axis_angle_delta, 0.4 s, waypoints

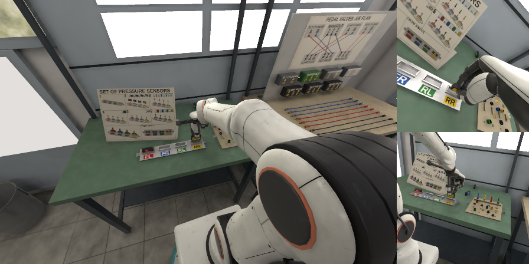R 549 -20 936, 2 1 -100, 99 -11 2, 13, tips 21 49 176, 34 83 178, 9 84 178, -14 60 80, -31 60 72. Base. Camera 19 132 1492, 68 -21 -70, -30 -95 0

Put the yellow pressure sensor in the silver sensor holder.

position: 0.1 -0.2 0.0; rotation: -0.86 -0.52 0.01 0.7; gripper: 0.0; thumb: 0.1 1.5 -0.5; index: -0.2 -0.9 -0.3; middle: -0.1 -0.7 -0.3; ring: 0.0 0.0 0.0; little: 0.1 0.0 0.1
base: 0.0 0.0 0.0
